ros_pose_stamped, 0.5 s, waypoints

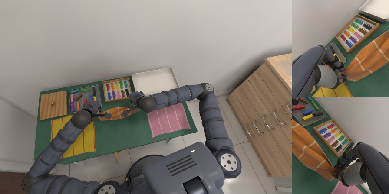R 471 39 141, 0 -1 -100, 97 23 0, 2, tips 15 38 124, 21 54 126, 4 57 125, -13 50 121, -28 52 109. L 479 242 136, 0 0 -100, -98 19 0, 1, tips 15 -37 125, 21 -53 126, 4 -53 125, -13 -47 122, -28 -50 109. Base. Camera 110 106 924, 45 -16 -88, -28 -96 3
right_pose: {position: {x: 0.4710, y: 0.0385, z: 0.1409}, orientation: {x: 0.622, y: 0.783, z: -0.002, w: 0.001}}
right_gripper: {position: 0.0024}
right_thumb: {thumb_x: 0.0154, thumb_y: 0.0381, thumb_z: 0.1239}
right_index: {index_x: 0.0209, index_y: 0.0542, index_z: 0.1256}
right_middle: {middle_x: 0.0039, middle_y: 0.0569, middle_z: 0.1252}
right_ring: {ring_x: -0.0127, ring_y: 0.0502, ring_z: 0.1214}
right_little: {little_x: -0.0279, little_y: 0.0519, little_z: 0.1088}
left_pose: {position: {x: 0.4792, y: 0.2421, z: 0.1358}, orientation: {x: 0.635, y: -0.773, z: 0.000, w: 0.002}}
left_gripper: {position: 0.0009}
left_thumb: {thumb_x: 0.0151, thumb_y: -0.0368, thumb_z: 0.1246}
left_index: {index_x: 0.0212, index_y: -0.0528, index_z: 0.1256}
left_middle: {middle_x: 0.0041, middle_y: -0.0525, middle_z: 0.1249}
left_ring: {ring_x: -0.0126, ring_y: -0.0474, ring_z: 0.1215}
left_little: {little_x: -0.0280, little_y: -0.0496, little_z: 0.1094}
base: {forward: 0.0000, left: 0.0000, turn_left: 0.000}

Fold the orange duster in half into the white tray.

right_pose: {position: {x: 0.4817, y: 0.0251, z: 0.1709}, orientation: {x: 0.628, y: 0.779, z: -0.002, w: 0.001}}
right_gripper: {position: 0.0000}
right_thumb: {thumb_x: 0.0154, thumb_y: 0.0389, thumb_z: 0.1237}
right_index: {index_x: 0.0206, index_y: 0.0526, index_z: 0.1245}
right_ring: {ring_x: -0.0127, ring_y: 0.0519, ring_z: 0.1214}
right_little: {little_x: -0.0278, little_y: 0.0518, little_z: 0.1088}
left_pose: {position: {x: 0.4894, y: 0.2267, z: 0.1658}, orientation: {x: 0.634, y: -0.773, z: -0.001, w: 0.002}}
left_gripper: {position: 0.0002}
left_thumb: {thumb_x: 0.0153, thumb_y: -0.0391, thumb_z: 0.1239}
left_index: {index_x: 0.0209, index_y: -0.0506, index_z: 0.1248}
left_middle: {middle_x: 0.0042, middle_y: -0.0518, middle_z: 0.1241}
left_ring: {ring_x: -0.0126, ring_y: -0.0479, ring_z: 0.1215}
left_little: {little_x: -0.0279, little_y: -0.0502, little_z: 0.1094}
base: {forward: 0.0006, left: 0.0000, turn_left: 0.000}
